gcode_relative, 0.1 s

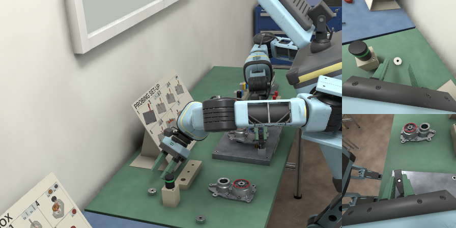R 294 35 93, -18 62 -77, 96 27 0, 19. L 590 333 74, 42 58 -69, 81 -59 0, 52. Base. Camera 2 1559 902, 36 -84 -41, -93 -36 -8

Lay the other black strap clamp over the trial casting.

T1 G91 G1 X-0.3 Y0.1 Z-6.3 A0.0 B0.0 C0.0 S8.6
